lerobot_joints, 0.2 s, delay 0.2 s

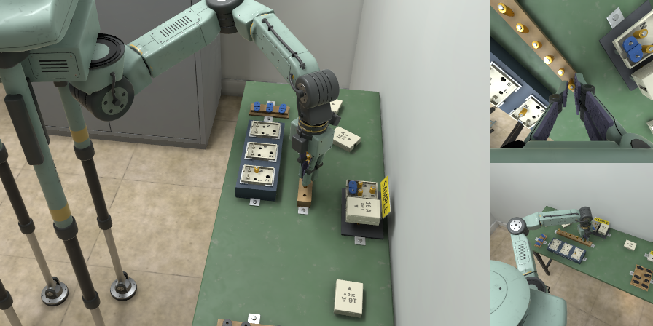R joints -40 104 89 107 -104 -87 73, 690 -120 65, 0 0 -100, 64 -77 0, 11. Torso joints 611. Base. Camera 502 -1036 993, 3 72 -70, 100 -4 1
{"j1.pos": -39.9, "j2.pos": 104.5, "j3.pos": 88.6, "j4.pos": 106.8, "j5.pos": -104.2, "j6.pos": -87.4, "j7.pos": 73.3, "grip.pos": 9, "t1.pos": 610.5, "forward.pos": 0.0, "left.pos": 0.0, "turn_left.pos": 0.0}

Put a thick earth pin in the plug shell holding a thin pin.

{"j1.pos": -43.2, "j2.pos": 108.1, "j3.pos": 82.5, "j4.pos": 110.2, "j5.pos": -109.5, "j6.pos": -90.7, "j7.pos": 74.6, "grip.pos": 7, "t1.pos": 610.5, "forward.pos": -0.2, "left.pos": 0.0, "turn_left.pos": 0.0}
